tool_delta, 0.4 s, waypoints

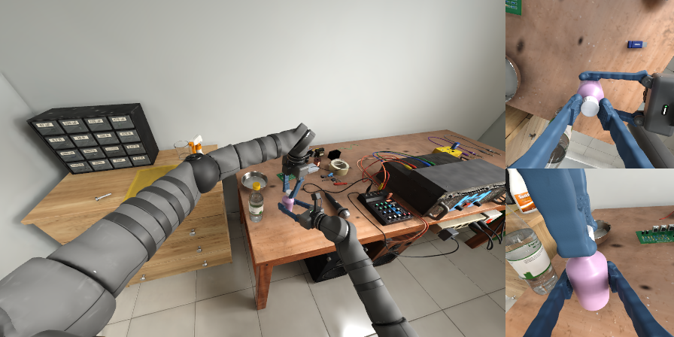R 151 593 499, -54 36 76, 82 0 58, 46. L 154 513 495, 0 100 0, 47 0 -88, 25. Camera 679, 0 62 79, 100 0 0

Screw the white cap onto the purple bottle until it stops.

R500500500500500500494 L500500507500500500475
